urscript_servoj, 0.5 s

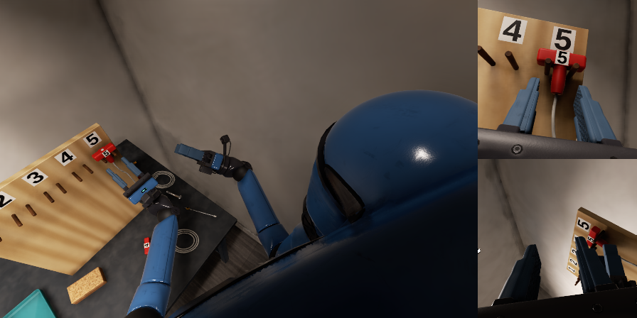R joints 17 -3 96 124 -69 136, 522 -169 399, 54 65 54, 71 0 -70, 42. L joints -35 17 62 42 67 126, 619 9 359, 78 21 59, 26 -97 0, 42. Torso joints 803. Base. Camera 88 -46 919, 46 -37 -81, -63 -78 0
servoj([0.2945, -0.0549, 1.6695, 2.1663, -1.2130, 2.3774]) # right
rq_move(140) # right
servoj([-0.6077, 0.2913, 1.0754, 0.7378, 1.1676, 2.1938]) # left
rq_move(140) # left
set_torso([0.803])
set_base([0.000, 0.000, 0.0000])

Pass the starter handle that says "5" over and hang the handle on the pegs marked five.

servoj([0.2942, -0.0540, 1.6681, 2.1663, -1.2126, 2.3771]) # right
servoj([-0.7177, 0.1830, 1.1993, 0.7930, 1.2324, 2.0993]) # left
set_base([0.000, 0.000, 0.0001])
